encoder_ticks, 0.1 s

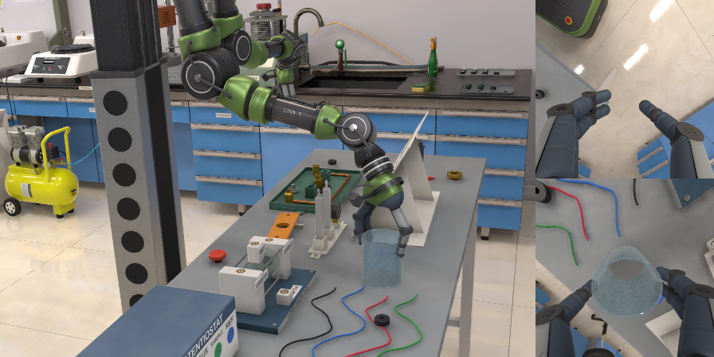R joints 13 6 71 -26 -44 -138, 530 -356 81, 0 1 -100, -75 66 0, 76, tips 0 -45 145, 12 48 147, -12 48 147. L joints 68 -3 93 -33 -66 -123, 182 619 150, 0 0 -100, -47 88 0, 38, tips 0 29 145, 12 -27 146, -12 -27 147. Torso joints 799. Base. Camera 541 -1614 651, -18 93 -32, 98 17 -5
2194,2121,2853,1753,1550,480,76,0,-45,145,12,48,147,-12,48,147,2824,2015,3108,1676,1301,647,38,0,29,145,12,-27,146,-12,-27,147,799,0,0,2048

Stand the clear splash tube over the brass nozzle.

2194,2115,2881,1763,1531,467,61,0,-34,144,12,38,147,-12,38,147,2824,2015,3108,1676,1302,647,38,0,29,145,12,-26,146,-12,-27,147,800,0,0,2048
